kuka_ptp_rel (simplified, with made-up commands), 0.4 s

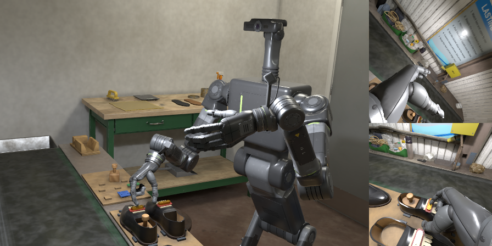R joints 22 13 -22 106 15 -73 53, 524 -91 98, 15 48 -86, 96 -27 2, 31, tips 15 15 124, 16 78 124, 6 43 74, -10 40 66, -21 39 59. L joints 52 28 -1 94 66 -77 80, 588 212 445, 24 -96 -12, -92 -26 29, 96, tips 15 12 123, 21 -106 124, 4 -106 125, -13 -107 122, -28 -104 102. Torso joints 378. Base. Camera 1312 908 688, -67 -70 -24, -73 68 4

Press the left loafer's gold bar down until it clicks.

R: PTP_REL {A1 1.64, A2 0.62, A3 1.23, A4 3.90, A5 0.24, A6 -5.74, A7 1.08}
R: GRIP(22.5)
R: SET_thumb({thumb_x 0.1, thumb_y 4.7, thumb_z 0.0})
R: SET_index({index_x 0.2, index_y -3.4, index_z 0.4})
L: PTP_REL {A1 -0.11, A2 0.06, A3 0.08, A4 0.31, A5 0.02, A6 -0.07, A7 0.15}
